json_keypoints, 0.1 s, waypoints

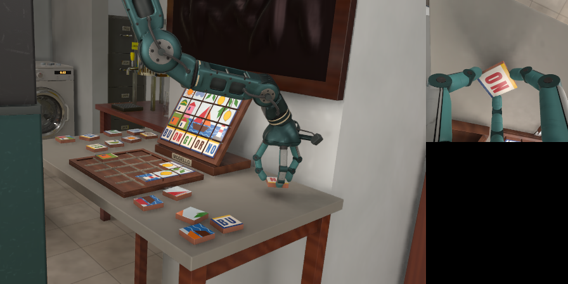R 505 -126 847, 0 -1 -100, -100 1 0, 54, tips 0 -37 152, 28 16 151, -32 18 152. Base. Camera -206 -912 1195, 52 82 -24, 85 -52 6
{"arm": {"points": [505.1, -124.7, 966.8, 542.1, -126.1, 846.8, 467.9, -125.1, 846.9], "thumb": [0.0, -37.0, 152.2], "index": [28.0, 16.1, 151.1], "middle": [-32.0, 18.5, 152.0]}, "base": [0.0, 0.0, 0.000]}

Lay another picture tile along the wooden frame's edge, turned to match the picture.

{"arm": {"points": [481.8, -104.4, 978.8, 511.5, -101.6, 858.7, 452.2, -109.1, 858.8], "thumb": [0.0, -26.0, 149.5], "index": [19.6, 11.1, 148.1], "middle": [-19.4, 11.3, 147.9]}, "base": [-0.2, 0.0, 0.000]}
